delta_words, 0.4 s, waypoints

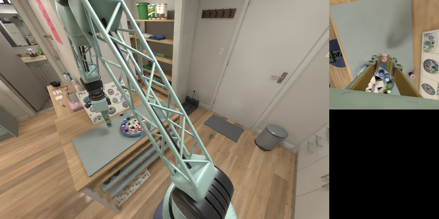R -428 619 589, -2 100 1, -48 -2 88, 25. Base. Camera 746, 0 64 77, 100 0 0

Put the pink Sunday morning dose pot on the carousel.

R right 120 up 10 near 21 tipnear 1 cw 22 tipright 1 close 5 B500500500
